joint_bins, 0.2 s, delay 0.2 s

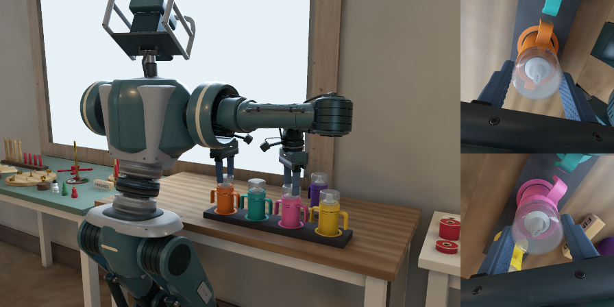R joints 66 99 -75 141 -95 81 89, 258 -349 138, 1 0 -100, 71 70 1, 57. L joints 81 -5 -89 108 -99 94 24, 256 -108 141, 1 -2 -100, -100 -2 -1, 56. Torso joints 399. Base. Camera -849 -816 483, 83 52 -19, 53 -85 0

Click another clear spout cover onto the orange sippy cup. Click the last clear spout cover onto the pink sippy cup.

128 128 128 128 128 128 128 162 128 128 128 128 128 128 128 161 128 128 128 128
